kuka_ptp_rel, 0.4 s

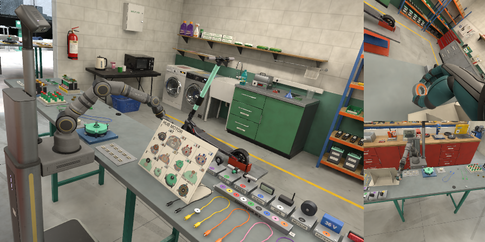R joints 27 33 7 78 -28 37 39, 585 -243 148, 0 0 -100, 73 -69 0, 27, tips 13 19 104, 18 58 105, 3 59 105. Torso joints 553. Base. Camera -492 -1274 773, 71 61 -34, 68 -72 15

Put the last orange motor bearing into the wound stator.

PTP_REL {A1 4.98, A2 -14.33, A3 10.21, A4 20.33, A5 7.01, A6 -8.30, A7 -13.84}
GRIP(12.2)
SET_thumb({thumb_x 0.0, thumb_y 1.0, thumb_z -0.5})
